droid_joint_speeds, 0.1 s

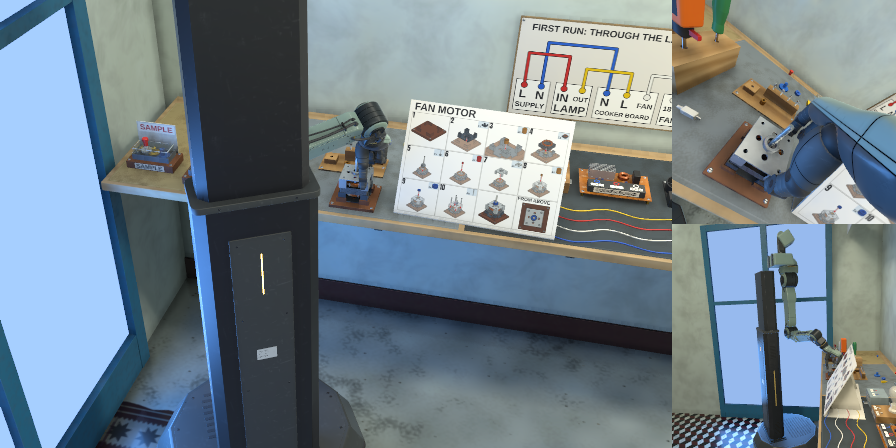R joints 83 -6 107 30 -79 -53, 242 -371 81, 1 2 -100, 87 -49 0, 49, tips 19 10 149, 19 102 150, 8 54 76, -14 52 68. Torso joints 777. Base. Camera -1432 219 1183, 78 -24 -58, -28 -96 1

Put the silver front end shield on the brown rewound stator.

[0.01, -0.01, -0.03, 0.01, 0.03, -0.02, 0.71, 0.000, 0.000, 0.000, 0.000, 0.000, 0.000, 0.000, 0.000, 0.000, 0.000, 0.000, 0.000, 0.000, 0.000, 0.000, 0.00]
